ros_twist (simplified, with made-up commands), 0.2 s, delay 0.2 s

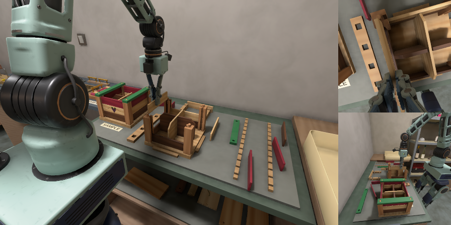R 429 2 195, 0 0 -100, 0 -100 0, 7. Base. Camera -140 -348 496, 78 40 -48, 45 -90 -1

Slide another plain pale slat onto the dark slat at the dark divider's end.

twist: {linear: {x: 0.001, y: 0.001, z: -0.020}, angular: {x: 0.02, y: 0.01, z: 0.00}}
gripper: {position: 0.007}
cmd_vel: {linear: {x: 0.000, y: 0.000}, angular: {z: 0.00}}
